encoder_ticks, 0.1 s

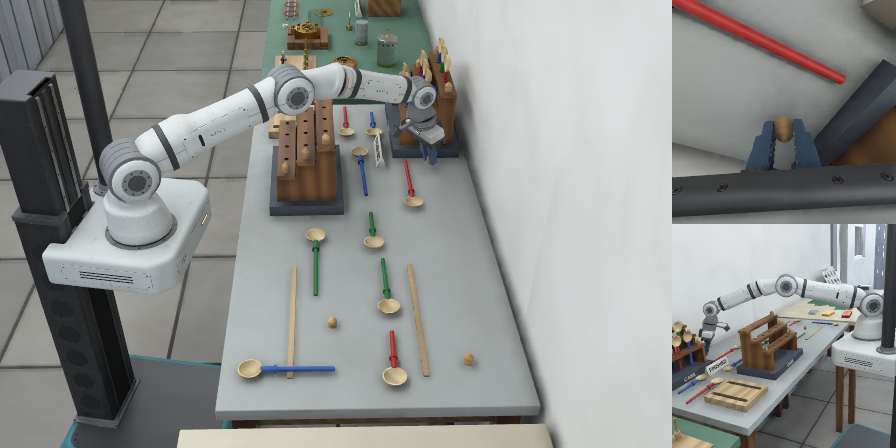R joints -36 69 41 2 55 -6, 707 481 888, 19 17 -97, -66 75 1, 18. Torso joints 517. Base. Camera 722 -1274 1969, -12 79 -60, 99 16 0
1636,2835,2512,2071,2676,1978,18,517,0,0,2048

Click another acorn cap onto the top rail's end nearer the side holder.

1633,2789,2515,2067,2719,1990,0,517,0,0,2048
